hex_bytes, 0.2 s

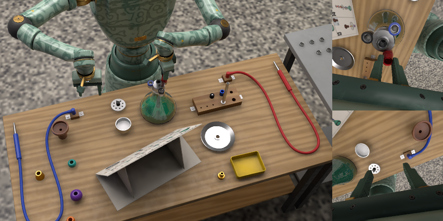R -266 1465 1039, 0 100 -1, -100 0 -9, 68. L 39 1481 1151, 2 100 0, -32 1 95, 20. Base. Camera 1719, 3 84 55, 100 -3 0

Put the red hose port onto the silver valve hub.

80080080080080080062D7FF7FF8007F28167FEBB0800800800
